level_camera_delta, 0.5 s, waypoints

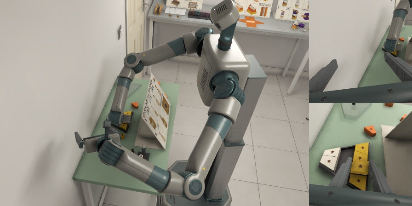R -134 1281 1256, 12 70 70, 99 0 -16, 46. L -217 891 782, -41 48 78, 91 12 40, 128. Base. Camera 1350, 3 67 74, 100 -5 0

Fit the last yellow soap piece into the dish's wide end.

R500501502500500500494 L500500500 B500500500
